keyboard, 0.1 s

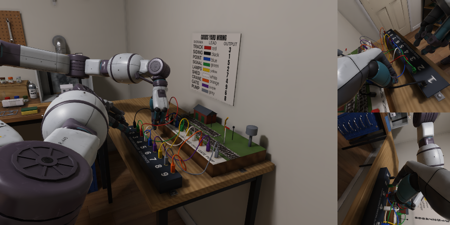R -171 349 828, 65 70 30, -29 -14 95, 14, tips 22 34 153, 23 82 155, 9 55 93. L -57 379 914, -16 98 9, -35 -14 93, 0, tips 22 -46 154, 25 -65 155, 9 -55 80. Base. Camera 445, 0 33 94, 100 -1 0

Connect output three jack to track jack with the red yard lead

R> a8 r15 s2 k2 q1 l1 x1 index 0 -1 0 L> a2 s1 z8 thumb 0 4 0 index 0 -6 0 middle -1 -1 2
